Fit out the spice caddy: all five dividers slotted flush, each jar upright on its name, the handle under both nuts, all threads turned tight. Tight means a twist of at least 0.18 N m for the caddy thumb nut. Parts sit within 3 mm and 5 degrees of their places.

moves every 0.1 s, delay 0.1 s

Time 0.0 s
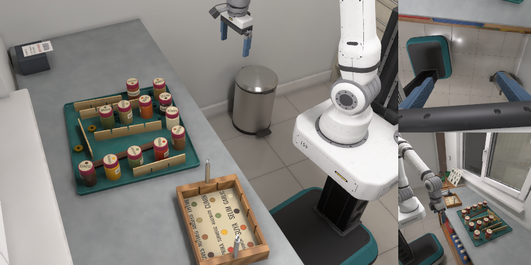C546 R534707552500600500444500583110e595600501

hold
B496500494
B486500479
B476501459
R503499503 B469501444
B469500438
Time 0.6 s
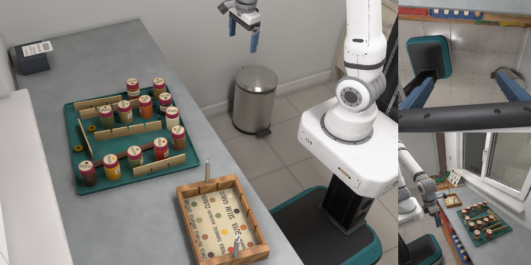C546 R546706563499600500449500586110e604600507

B474501440
R500500499 B486501455
B496502468
B500504472
B500504461
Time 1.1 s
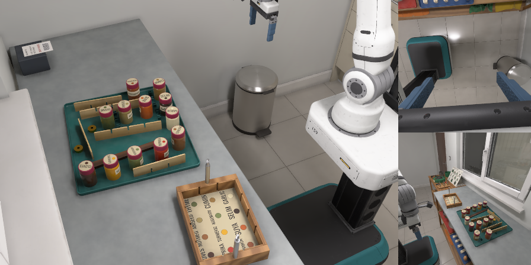C546 R559707577500600500459500591110e611600515

B500504445
B500503429
B500504416
R502500500 B501504404
B502503397
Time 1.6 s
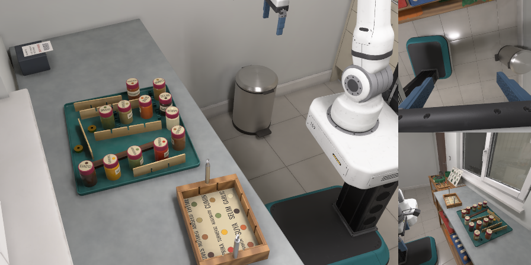C546 R575706590499600500476500597110e614600521

B501505397
B499507402
B501504414
B502503426
R496502502 B500507447
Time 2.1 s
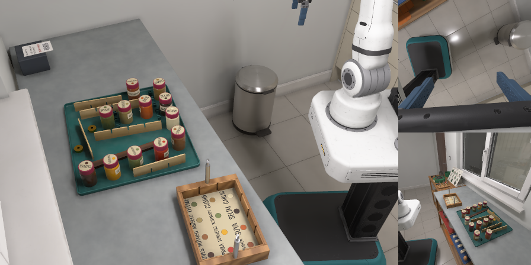C546 R598707606500600500500500600110e620600528

B500507466
B504505485
R496502502 B513506506
B523507528
B531506543
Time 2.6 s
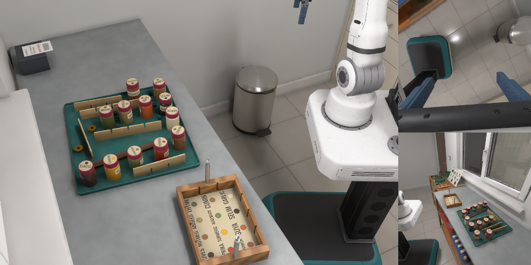C546 R591706604499600500499500600110e613600527

R498500500 B538506556
B543507569
B543505574
B539503569
R503501504 B534505561
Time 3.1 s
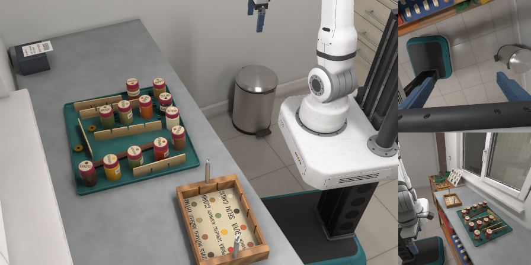C546 R550706590500600500479500598110e591600520

B526507543
B513506526
R504500504
R505499503
R501499499
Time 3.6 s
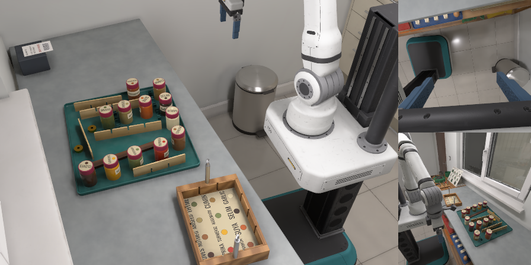C546 R531707581500600500468500595110e576600515

hold
hold
hold
hold
hold
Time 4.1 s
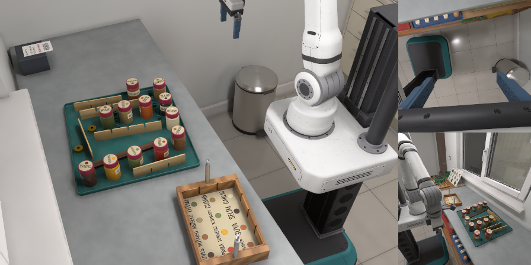C546 R531707581499600500468500595110e576600515

hold
R496492496 B500500500
R489485491
R477491481
R466504472500501500500
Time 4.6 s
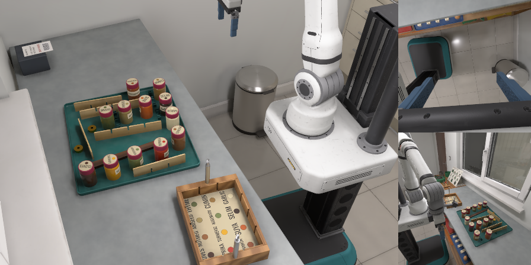C546 R527703578499600500468500595110e576600513

R460511468
R460513467500501500460
R461514467499501500460
R461515467499501501460
R460517467500501501460
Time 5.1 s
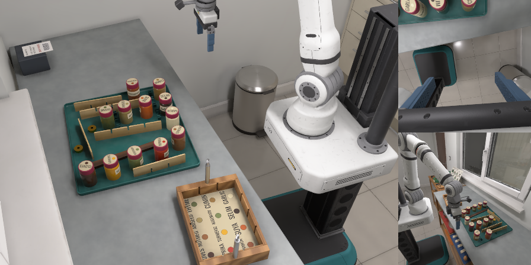C546 R506709561500600500470500595099e569601511

R460517467500501500460
R460517468499501500460
R460517468499501501460
R461517468500501501460
R461517468500501501465
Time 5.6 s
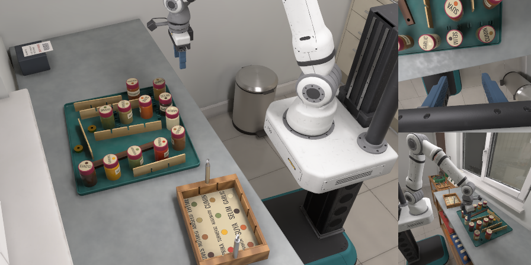C546 R485718543500600500472500596054e555605510

R460518468
R461518468
R462518468500501500500
R461518468
R461518468499501501500
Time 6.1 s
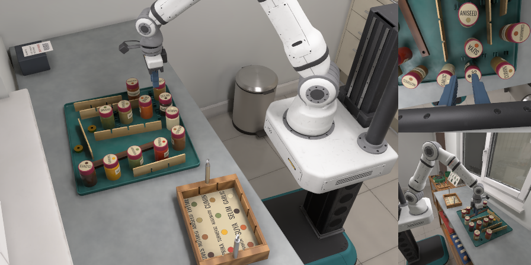C546 R461729524501600500474500596024e534616505

R464517470499501501500
R472514476
R480510484
R489504492
hold
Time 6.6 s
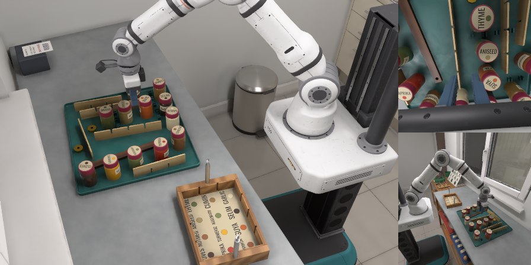C546 R448735513500600499475501597024e524623502

hold
hold
R495510495500501500496
R490522489
R486535486
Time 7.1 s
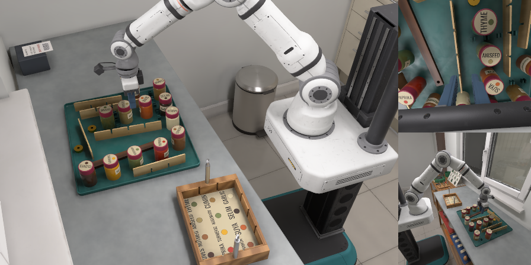C546 R446739511500600499475501597022e521627501

R486543486
R491544490
R496540496
R499529499
R501518500
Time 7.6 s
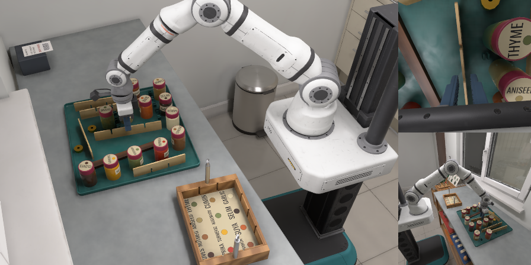C546 R441760507500600499475501597020e510639499

R501508500
hold
hold
R500500500500500500480
hold
hold
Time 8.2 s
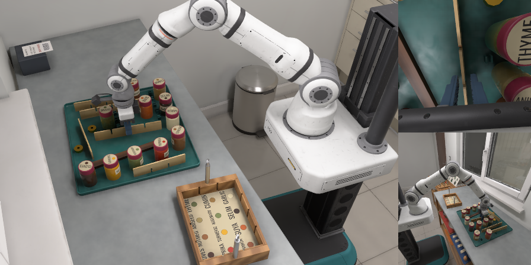C546 R442763507500600499475501597017e509641500

hold
hold
hold
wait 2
R500487500
R500472500
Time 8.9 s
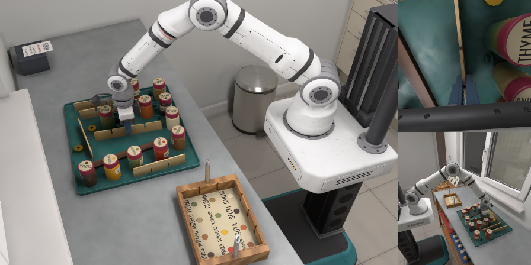C546 R442762507500600499475501597003e510639499

R502459498500499500500
R505453494500497500500
R512456483500492500500
R521464472500486500500
R526476465500483500500
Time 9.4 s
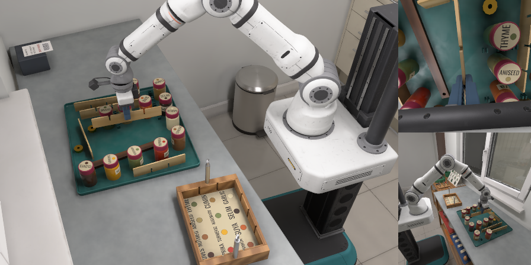C546 R444742503500600499470501595003e519628497

R527485463500482500500
R528492463500482499500
R528496463500482499500
R528498462500482500500
R528500462500482500500
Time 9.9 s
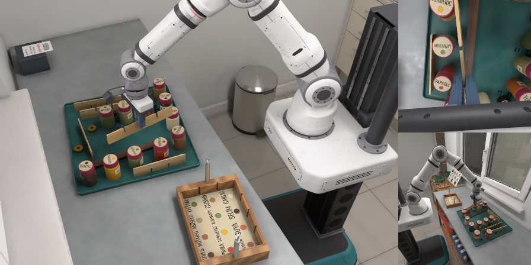C546 R459735483500600500440500580003e531617487

R528502463499481500500
R528503463499481499500
R528504463500482499500
R528505462500482500500
R528507462499482500500
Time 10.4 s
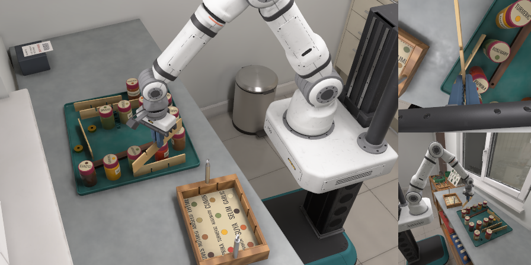C546 R475736461500600500415500552003e540612476

R528507463499482500500
R528507463500482500500
R528508462500482500500
R528509463500481499500
R527509463499481499500
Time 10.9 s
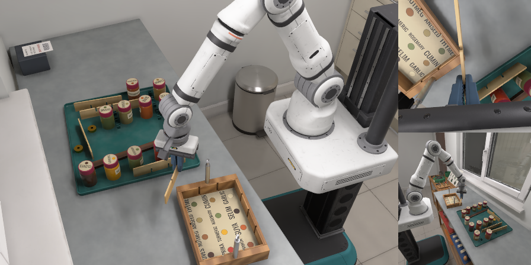C546 R490741440500600500402500520003e545612466

R528510463499482499500
R528510463500482500500
R527510462500482500500
R526510464499483500500
R521509472499486500500
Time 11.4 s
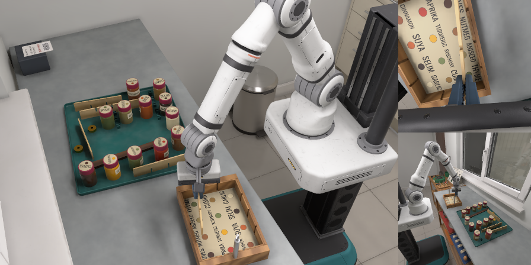C546 R504746421500600500401500489003e548613457

R515506481499490500500
R507503490
hold
hold
hold
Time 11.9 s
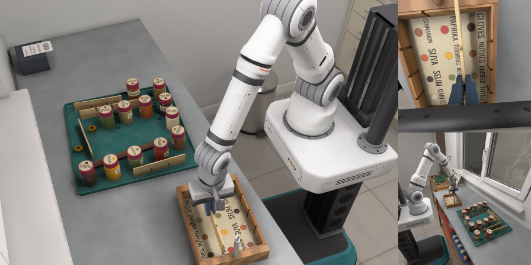C546 R510749412500600499404500474003e550615451

R501503500
R501506500
R501507500
R501506500
R501506500
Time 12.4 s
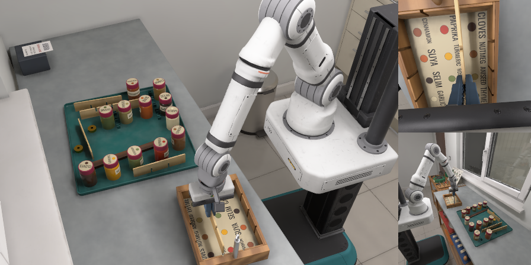C546 R511751412500600499403500474003e549616450

R500508500
R500511500
R500514500
R500517500
R500518500
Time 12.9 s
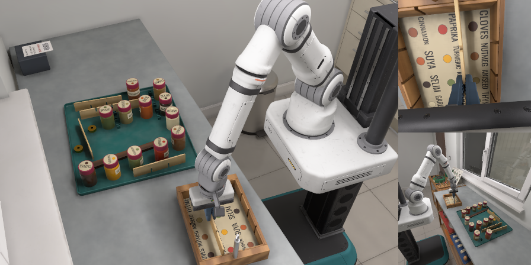C546 R511757412500600499404500474003e546620446

R500515500
R500510500
R500505501
hold
hold
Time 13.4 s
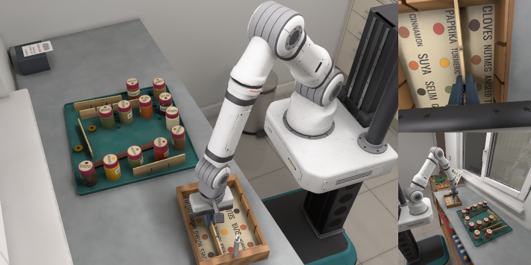C546 R511762412500600499403500474003e544623444

R500503501500500500513
hold
hold
hold
hold
hold
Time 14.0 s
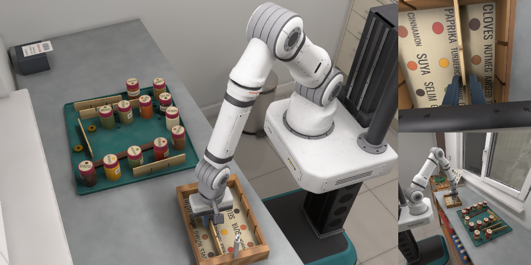C546 R511763412500600499403500474016e543623444

R500493500
R499482502500501500500
R496473512500504500500
R490470526500508500500
R484473538500511499500
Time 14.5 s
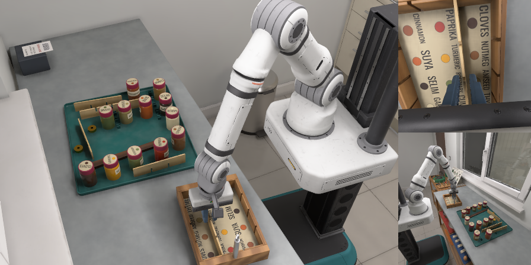C546 R509755416500600499402499478016e547617452

R481478543500514500500
R479483545501515500500
R478486546501515500500
R476489546501515500500
R475491546501515500500
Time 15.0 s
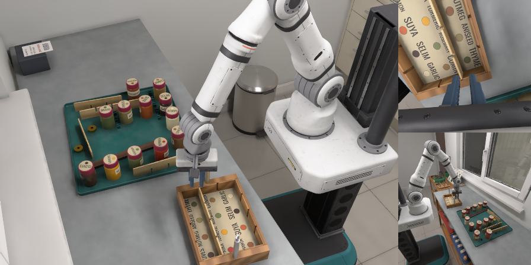C546 R500745437500600499400500501016e547611465

R474491545500515500508
R472492544500515500500
R471493544501515500500
R471494544501515500500
R470495544501515501500
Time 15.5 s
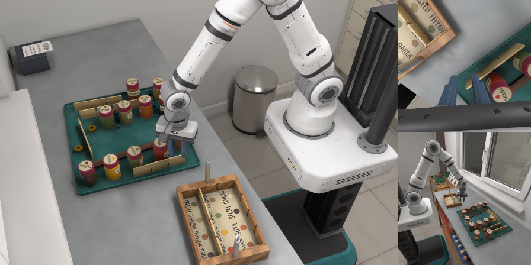C546 R484740464500600499405501532024e542611480

R470495544501515501500
R470496543501515500500
R469496542501515500500
R468497542500515500500
R468497542500515500500
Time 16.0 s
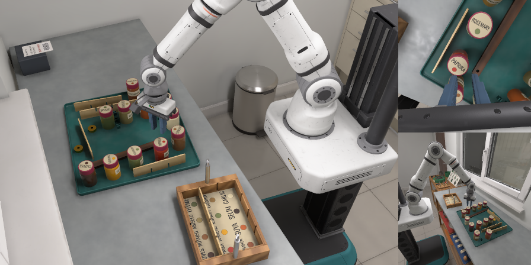C546 R467738488500600499418500557024e534615491

R468497542501516500500
R468498542501516501500
R468498542500515501500
R468499542500515500500
R468499542501515500500
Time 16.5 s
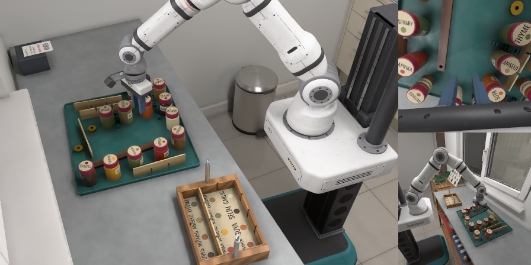C546 R450736511500600499438501578024e523624502

R468500542501515500500
R469500542500515501500
R469501541500515501500
R474502536501513500500
R481504527501510500500
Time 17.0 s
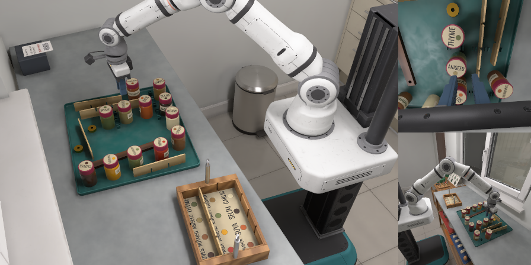C546 R433736533500600499462501593024e513638513

R488504516500506501500
hold
R499500501
hold
hold
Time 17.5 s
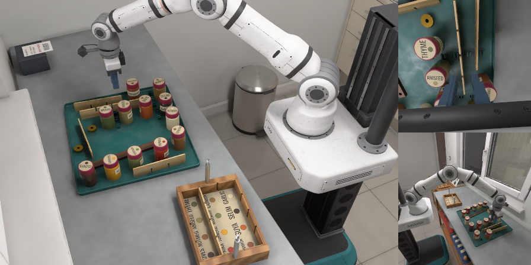C546 R429738539500600499469500595024e511642515

R496509496500500500496
R491520493
R487533491
R487540491
R492540494
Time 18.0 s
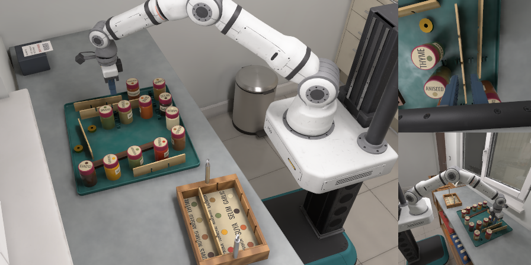C546 R425748536500600499469501595020e505651514

R498535497
R500525499
R500516500
R500507500
hold
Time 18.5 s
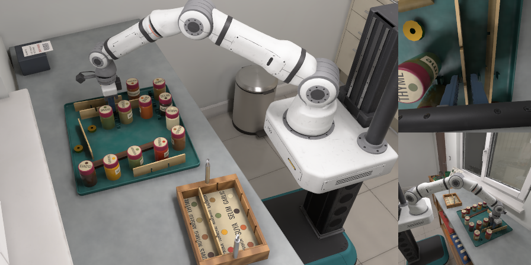C546 R424763535500600499469500595020e502658514

hold
R500499500500500500480
hold
hold
hold
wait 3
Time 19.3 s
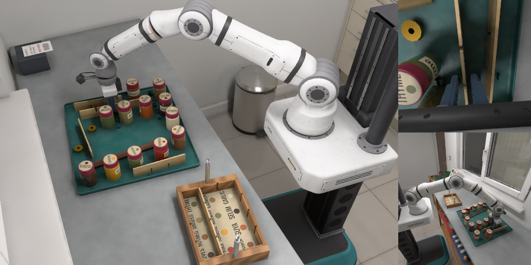C546 R424762535500600499469500595020e502658514

hold
hold
hold
hold
hold
R500487500
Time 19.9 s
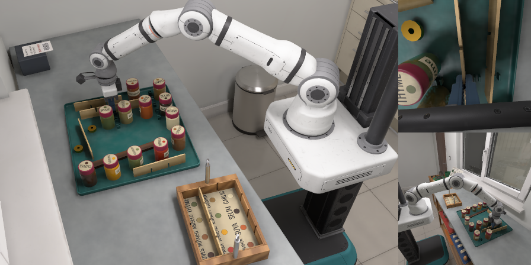C546 R424762535500600500469500595003e502658514

R501473500
R503459498500499500500
R506452494500498500500
R513453484500494500500
R522459474500491499500
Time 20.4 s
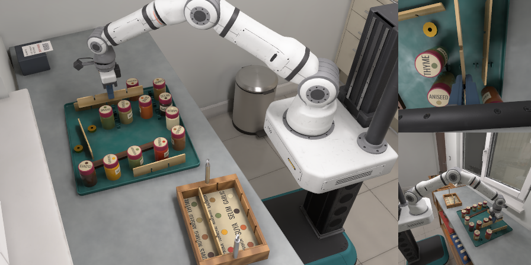C546 R427742532499600500465500594003e509644511

R528467468500488499500
R531473465500487500500
R532478462500486500500
R533481461500486499500
R534484461500485499500
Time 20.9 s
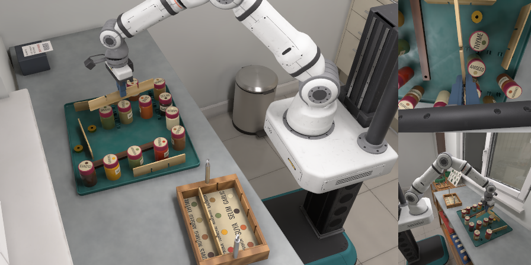C546 R443728512499600500443499582003e524624501

R535485461500485499500
R535487460499485499500
R535489459499485500500
R535490459500485500500
R535491459500485499500
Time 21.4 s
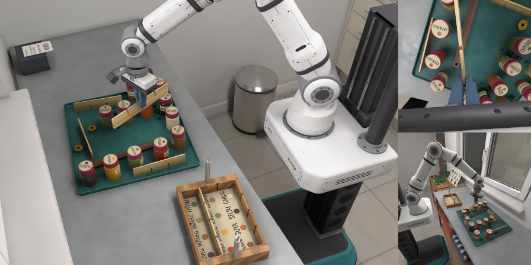C546 R462721490499600500423499563003e540611491

R535493459500485499500
R535494459499485499500
R535494459499485500500
R535495459500485500500
R535497459500485499500
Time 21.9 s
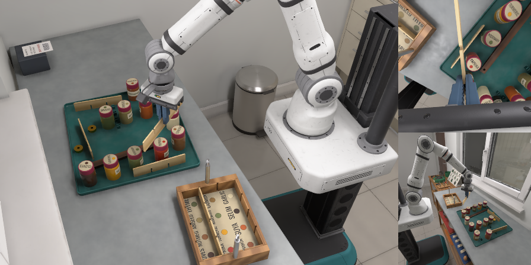C546 R481718468499600500408499539003e554604483

R535498459499485499500
R535499459499485500500
R535500459500485500500
R535501459500485499500
R535503459499484499500
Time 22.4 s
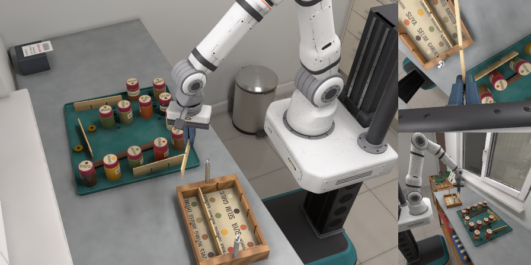C546 R500718446500600500401499511003e565601478

R535505459499485499500
R535507458499485500500
R534510458499485500500
R533515461500486499500
R529525466500488499500
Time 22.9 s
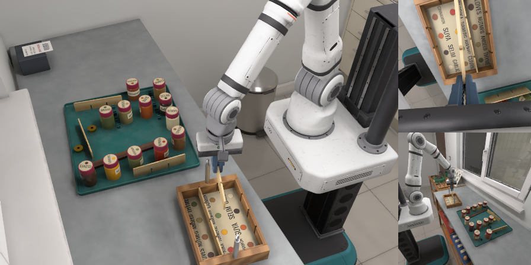C546 R517722426499600500401499485003e569601473

R522535472499490499500
R512544484499494499500
R504548495
R500541500
R500529500
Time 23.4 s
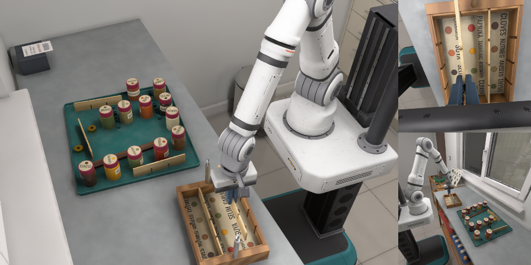C546 R525745416501600500404501474003e560609455

R500515500
hold
hold
hold
R500502500
R500505500
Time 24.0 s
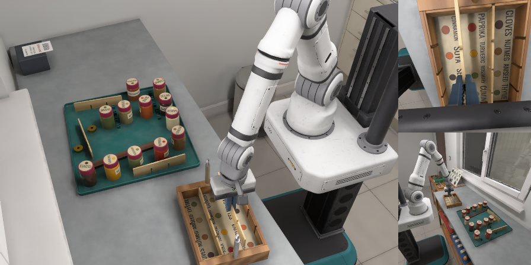C546 R525748416501600500403500474003e557611453

R500507500
R500507500
R500507501
R500507501
R500511500
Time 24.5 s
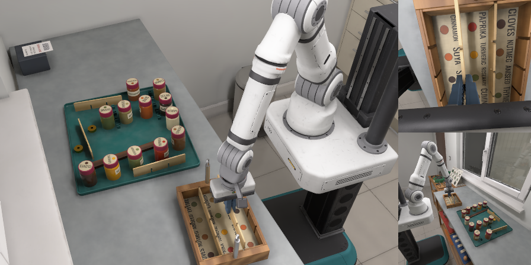C546 R525752416501600500403500474003e556613451

R501515500
R500517500
R500517500
R500514500
R501511500
